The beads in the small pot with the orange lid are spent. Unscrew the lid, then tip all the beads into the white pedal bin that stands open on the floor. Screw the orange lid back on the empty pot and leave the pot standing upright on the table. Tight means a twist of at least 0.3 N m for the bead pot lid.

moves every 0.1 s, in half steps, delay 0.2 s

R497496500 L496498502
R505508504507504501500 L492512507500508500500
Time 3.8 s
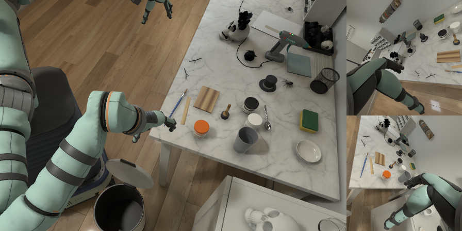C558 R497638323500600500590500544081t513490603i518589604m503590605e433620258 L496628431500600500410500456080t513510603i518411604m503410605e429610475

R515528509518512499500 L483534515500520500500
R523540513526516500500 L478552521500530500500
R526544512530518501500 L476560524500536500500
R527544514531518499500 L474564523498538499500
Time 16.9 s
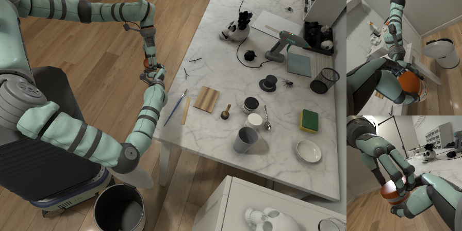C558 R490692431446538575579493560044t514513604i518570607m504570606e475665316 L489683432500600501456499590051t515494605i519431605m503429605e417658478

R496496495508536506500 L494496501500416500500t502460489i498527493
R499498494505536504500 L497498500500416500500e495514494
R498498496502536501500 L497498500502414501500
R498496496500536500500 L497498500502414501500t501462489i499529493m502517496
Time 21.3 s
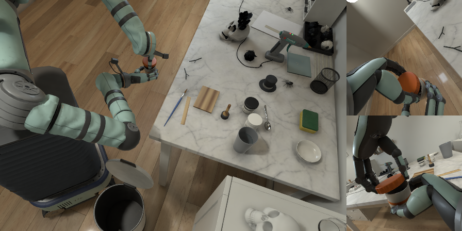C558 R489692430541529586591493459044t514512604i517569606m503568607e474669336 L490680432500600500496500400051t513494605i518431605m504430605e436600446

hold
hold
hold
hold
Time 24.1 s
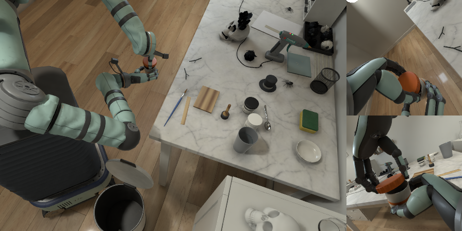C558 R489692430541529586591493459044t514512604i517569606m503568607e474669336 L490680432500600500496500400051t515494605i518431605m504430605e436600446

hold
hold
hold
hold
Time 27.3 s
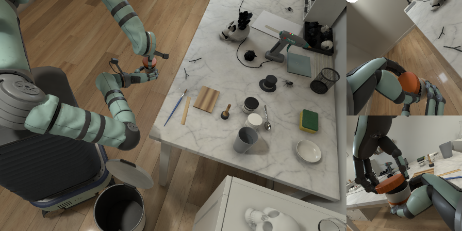C558 R489692430541529586591493459044t514512604i517569606m503568607e474669336 L490680432500600500496500400051t513494605i518431605m503430605e436600446

hold
Lt502459489
hold
hold
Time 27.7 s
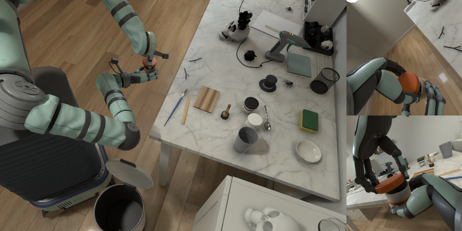C558 R489692430541529586591493459044t514512604i517569606m503568607e474669336 L490680432500600500496500400051t513494605i518431605m503430605e436600446

R504494460504502505500 L497478500
R510490416509504512500 L497460500
R512490400512504514500e509474403 L497456500
R513492399515502514500e505464400 L496460502
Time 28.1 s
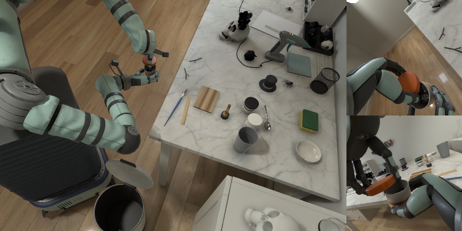C558 R490691424541529586591497458044t514512604i517569606m503568607e474669332 L490677432500600500496500400051t513494605i518431605m503430605e435599447

R513494396517500514500e495460392 L494468511
R508496395521502512500e485458392 L492478517
R501496394524502508500 L496488512
R491496394526502502500 L496494505
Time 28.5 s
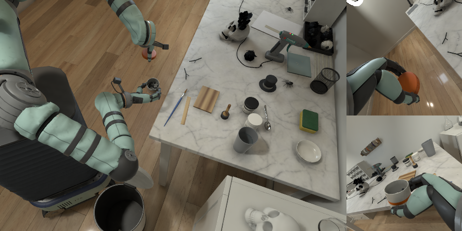C558 R493690401539523589590512457044t514512604i517569606m503568607e475662309 L490670433500600500496500400051t513494605i518431605m503430605e434594448

R479498397527506498500
R469502400528510497500
R458508404525514497500
R449516409522516502500
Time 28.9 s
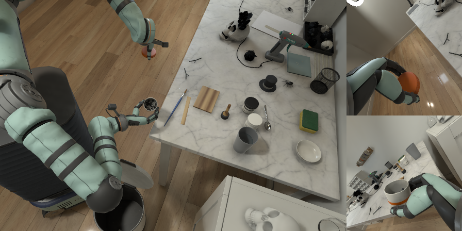C558 R491690377542505591588522458044t514512604i517569606m503568607e467653287 L489669434500600500496500400051t513494605i518431605m503430605e433593449

R444528416519516508500e457504464
R445540421516516515500
R445552427514514524500
R448562434512510530500
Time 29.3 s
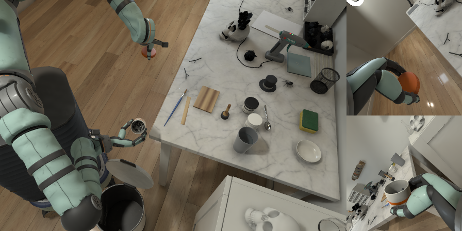C558 R480695357552493585582533453044t514512604i517569606m503568607e456652276 L489669434500600500496500400051t513494605i518431605m503430605e433593449

R451568442510508533500
R452576448508506532500
R456580453509504530500
R459582455509504527500
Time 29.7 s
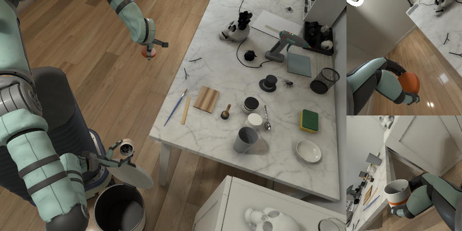C558 R469710342559499581568554451044t514512604i517569606m503568607e449652271 L489669434500600500496500400051t513494605i518431605m503430605e433593449

R459584458509506525500e491530511
R460588461510508523500
R461590465511508521500
R463590466512508520500
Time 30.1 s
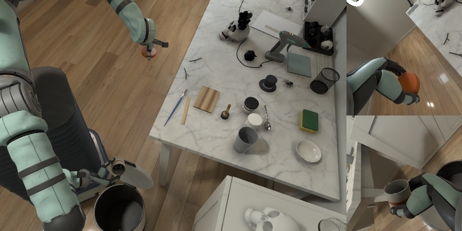C558 R460729332562504579554571454044t514512604i517569606m503568607e446657271 L489669434500600500496500400051t513494605i518431605m503430605e433593449

R467590471515508519500 Lt501460489
R470592477516508518500
R472594481518508516500e479560540
R474588485518506516500e478558544
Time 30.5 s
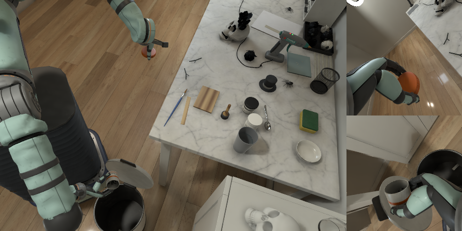C558 R452751325565504576540583461044t514512604i517569606m503568607e441668275 L489669434500600500496500400051t512494605i518431605m503430605e433593449

R485568493521502516500e483542538
R493546499525498517500e491528531
R496530502528498517500e499520524
R499522502526498518500
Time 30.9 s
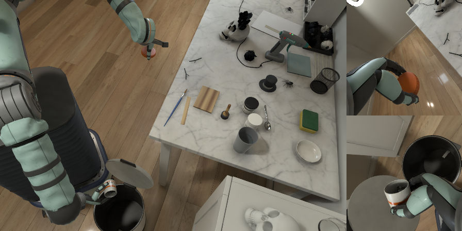C558 R448768322567499574530592475044t514512604i517569606m503568607e435681284 L489669434500600500496500400051t511494605i518431605m503429605e433593449

R499516502526498518500
R497510500528498519500
R497502500528498519500 Lt504460489
R498496499525498520500
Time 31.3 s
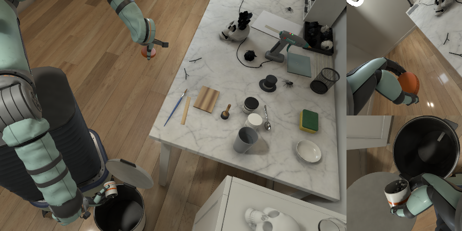C558 R448774322566491574517598497044t514512604i517569606m503568607e434685289 L489669434500600500496500400051t511494605i518431605m503429605e433593449

R500492500524498521500
R500488500524498521500
R500486497524498521500
R500486497524500521500
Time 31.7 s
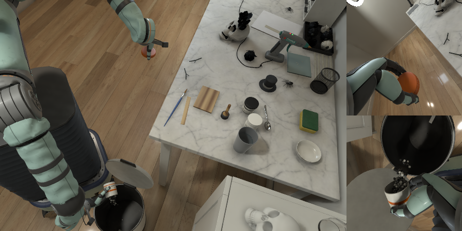C558 R448773322567487573501599517044t514512604i517569606m503568607e435685290 L489669434500600500496500400051t511494605i518431605m503429605e433593449

R501486498524500521500
R501488498523498523500
R501488498522500524500
R501488498522500524500e514500511 Lt505459489
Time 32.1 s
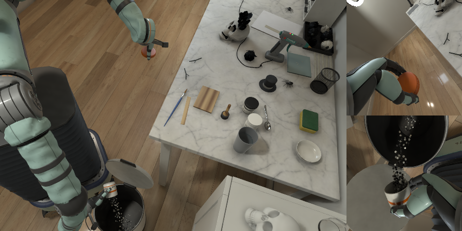C558 R448771322569485571484592535044t514512604i517569606m503568607e438684290 L489669434500600500496500400051t511494605i518431605m503429605e433593449

R501488498520500523500e520504523
R501490498517502521500t503543483m501475493e526512541
R503492500509502512500e519510535
R503494500503500502500e506504515
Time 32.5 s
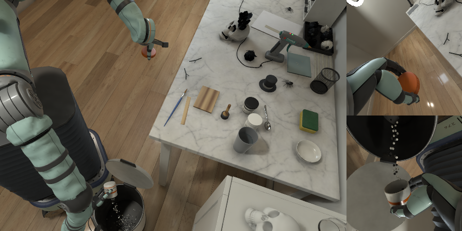C558 R449769321572487568468581549044t514512604i517569606m503568607e441684293 L489669434500600500496500400051t513494605i518431605m503430605e433593449

hold
R497498500 L497496500
hold
hold
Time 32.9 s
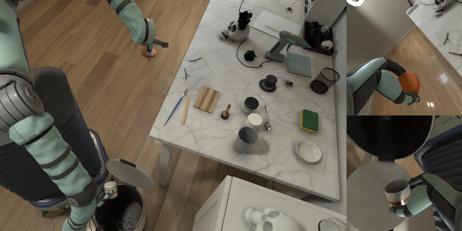C558 R449768321572488568465578551044t515512604i517569606m502568607e443685297 L489669434500600500496500400051t513494605i518431605m503430605e433593449

hold
hold
R500492500497500498500
R503468502489500489500e530468475
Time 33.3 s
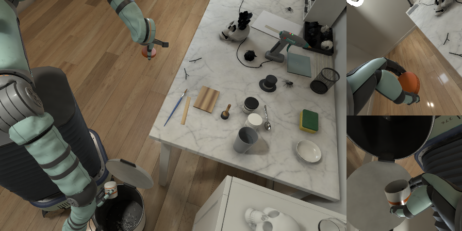C558 R449769321572488568465578551044t515512604i517569606m502568607e443686297 L489669434500600500496500400051t513494605i518431605m503430605e433593449

R509440507482498478500e542442452
R516424512479496471500e542428446
R519418518478496470500
R523412523476496469500
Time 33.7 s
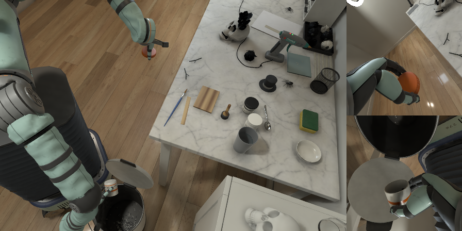C558 R451760322571487569474587543044t515512604i517569606m502568607e449678292 L489669434500600500496500400051t513494605i518431605m503430605e433593449

R527406524476496469500e526418454
R532402525478494470500e519414456
R538402527478492470500
R543402526478492470500
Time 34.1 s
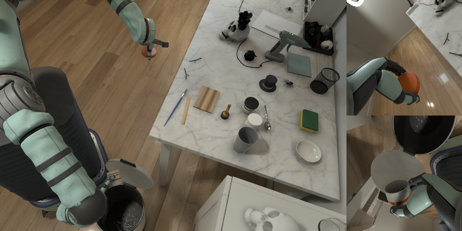C558 R457741327566485574494597525044t515512604i517569606m502568607e457661281 L489669434500600500496500400051t513494605i518431605m503430605e433593449

R547404524478490470500 Lt502459489
R553408523478490470500
R557412524481490470500
R562416528481490470500
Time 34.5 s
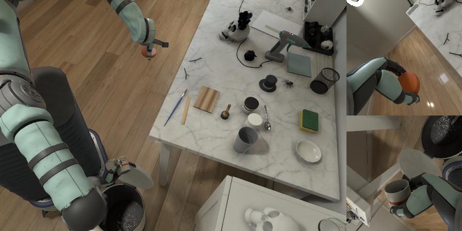C558 R467720333558486581514599507044t515512604i517569606m502568607e460641275 L489669434500600500496500400051t513494605i518431605m503430605e433593449

R565420530481490470500
R566424539481490470500
R568430546482492468500
R567436554482492468500
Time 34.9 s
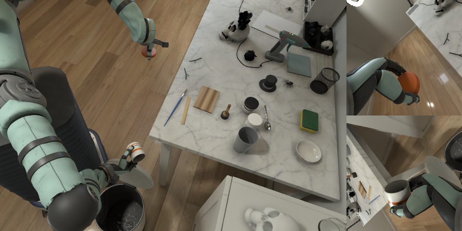C558 R481702339548488587536593493044t515512604i517569606m502568607e459624273 L489669434500600500496500400051t513494605i518431605m503430605e433593449

R562442564481494470500
R556452571478496470500e536496528
R548462578477496472500
R536472587477498472500
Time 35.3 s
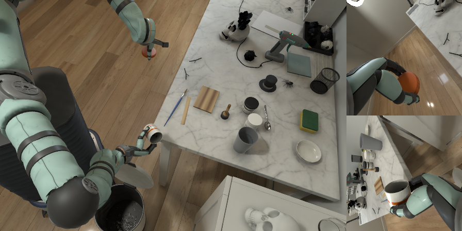C558 R496690352540491591557580483044t515512604i517569606m502568607e461618274 L489669434500600500496500400051t513494605i518431605m503430605e433593449

R524480590475500473500
R510490594474500475500
R499498598472502473500
R487506601471502475500e559546610
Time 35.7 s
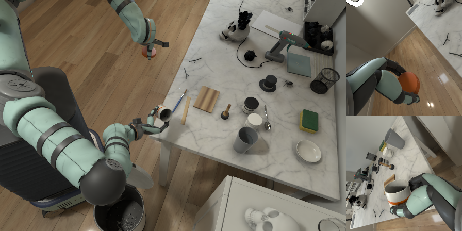C558 R504685372538500593573562470044t515512604i517569606m502568607e472621285 L489669434500600500496500400051t513494605i518431605m503430605e433593449

R479508605471500475500t501543483e551544621
R472508605471500475500e537542625
R468508602473500476500e524538625
R466508595474498478500e512532621
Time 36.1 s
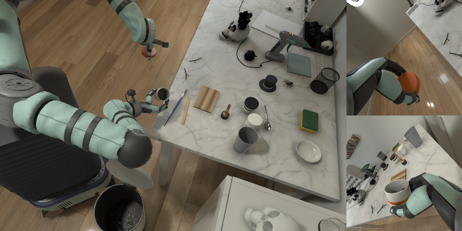C558 R501687395539513591582539459044t515512604i517569606m502568607e485631308 L489669434500600500496500400051t513494605i518431605m503430605e433593449

R464506591476496476500e501524615
R468504584476494476500e493518603
R471504576477494477500e487514591
R472506569480494477500e482512582
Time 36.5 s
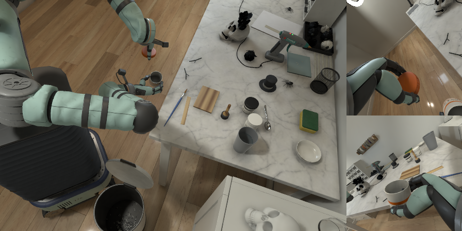C558 R494690416541523588588515455044t514512604i517569606m502568607e488638336 L489669434500600500496500400051t513494605i518431605m503430605e433593449

R476504560483494479500e480510568
R486502535490496487500e489506537
R493500509
hold
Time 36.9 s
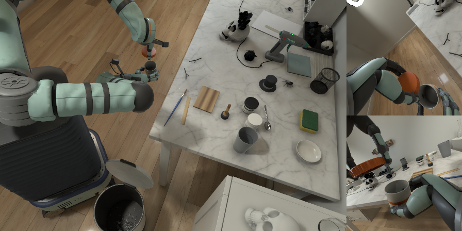C558 R489692430542529586591494458044t514512604i517569606m502568607e484641354 L489669434500600500496500400051t513494605i518431605m503430605e433593449

hold
hold
hold
hold
R498498499
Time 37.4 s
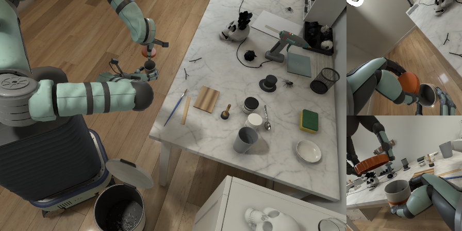C558 R489692431541529586591493459044t514512604i517569606m502568607e484641356 L489669434500600500496500400051t513494605i518431605m503430605e433593449

hold
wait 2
R496494502486500505500 L501516496
R496492502474500508500 L505534491
R498490503470500509500 L506538492
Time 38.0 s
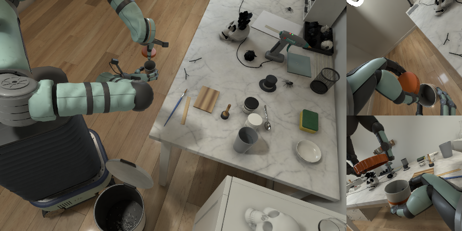C558 R489692430541531586591493459044t514512604i517569606m502568607e484641356 L489670434500600500496500400051t513494605i518431605m503430605e433593449

R499492504473500509500 L502538494
R498494503484500505500 L500532497501498498500
L496528499t501460489m502515497
L497520500
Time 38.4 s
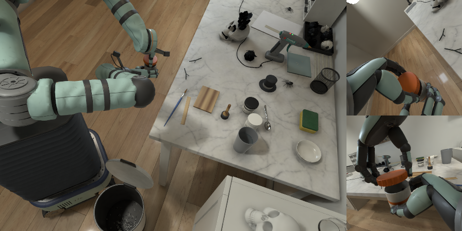C558 R489692431539550577591491460044t514512604i517569606m502568607e485636356 L491679432500600500496500400051t513494605i518431605m503430605e435599447

R497496500 L497514500
L497506500
hold
hold
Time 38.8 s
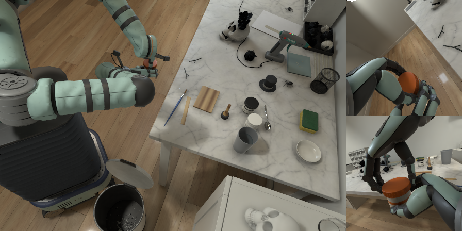C558 R489692431539551577591490461044t514512604i516569606m502568607e485636356 L491683432500600501497501400051t511494605i518431605m504429605e436603446

R498494499501494498500 L497498500500514500500
R498496499502488497500 L497500500500532500500t504460489
R500496497505478496500e510500465 L497500498500556500500
R502496497508468496500 L497498498500576500500
R504494498510466497500 L497498498500584500500
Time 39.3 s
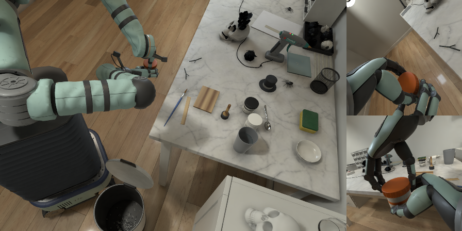C558 R489692431536550579593490464044t514512604i516569606m502568607e485636354 L491684432500600501485501401051t511494604i518431605m504429605e436602448

R502496497511464499500 L495500496499586502500
R502496497511464499500 L494500498499588502500
R502496497510464500500e504492455 L493500499500588500500t504460489m500515497
R504496498510464500500 L493500499500588500500
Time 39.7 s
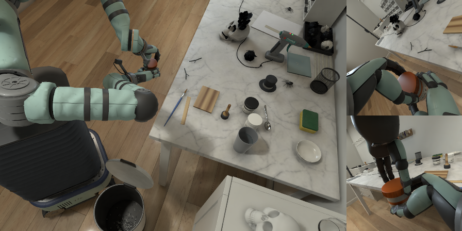C558 R489692431518545587598490485044t514512604i516569606m502568607e488637342 L491684432500600501438501422051t512494605i518431605m504429605e432601463

R504496498510464500500 L493500499499586502500
R504496498508466499500 L493500499499586502500
R506496499507466501500 L493500502500586500500e470512545
R506494499504466501500 L493500502499584502500
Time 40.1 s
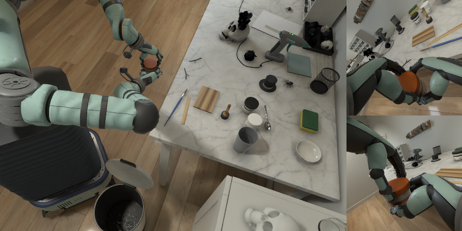C558 R489692431490537592598491515044t514512604i516569606m502568607e489635333 L490684431500600501401500485051t515494605i518431605m504430605e425605479

R504494498503468500500 L493500502499578502500
R506494499501470498500 L495498504498576499500e489540524
R506494499500470500500 L498498503498578499500
R504494501500468500500 L496500505500580500500
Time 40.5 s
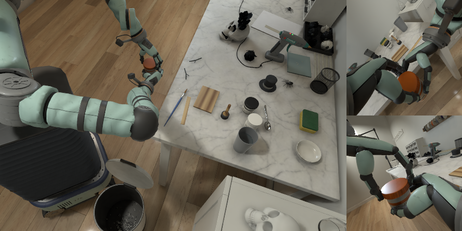C558 R489692431467534588592490539044t513512604i516569606m502568607e488635328 L489684431499600501411499546051t515494605i518431605m503430605e420606486

R506494502500468500500 L494500505498584499500t499460489
R504496501500466500500 L494498505497588500500
R502494501502464501500 L495498504499588502500
R502494501502464501500 L496498502500586500500
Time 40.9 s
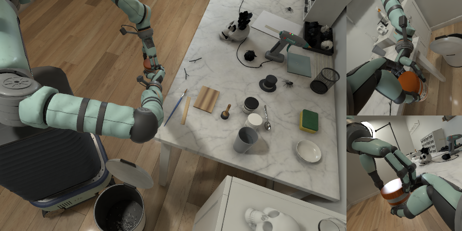C558 R490692431447535577580490559044t513512604i517569606m502568607e488635328 L489684432500600501453499589051t515494605i518431605m503430605e419622489

R502494501500464500500 L496498502500586500500e543546425
R500494503500468500500 L498498503500578500500e541544418
R499496502500474500500 L496500505500564500500e536526421
R499494502500482500500 L495498504501544498500
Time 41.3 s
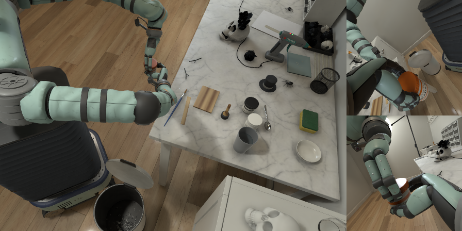C558 R491692431428534561561490578044t515512605i516569606m502568607e489630339 L489684432500600500518500598050t515493605i517431605m503430605e427633477

R498494499500490500500 L493498502503522500500t493461489
Lt491461489m503514496
hold
Lt488461488i502527494
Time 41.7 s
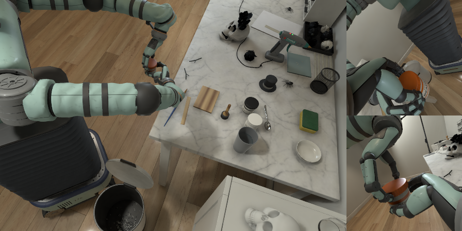C558 R491692432421535551551490585044t516512605i516569606m501567606e489630345 L489684432500600499549501587049t521493604i515430605m502431605e432636467

L497496500500500500500
L496496499t487460488
hold
Lt487460488
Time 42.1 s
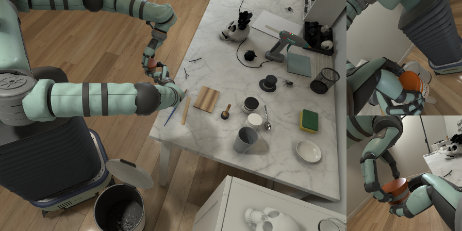C558 R491692432421535551551490585044t516512605i516569606m501567606e489630344 L489684432499600499548501588049t520493604i516431605m502431605e432636467

L496496499500500500500
Rt498544483 Lt486460488
hold
hold
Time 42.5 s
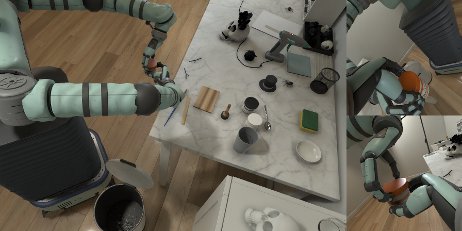C558 R491692431422535551551490585043t516512605i516569606m501567606e489630344 L489684432499600499547502588050t518493605i516431605m502431605e432636467

hold
L496496499500500500500t487460487m503515496
hold
hold
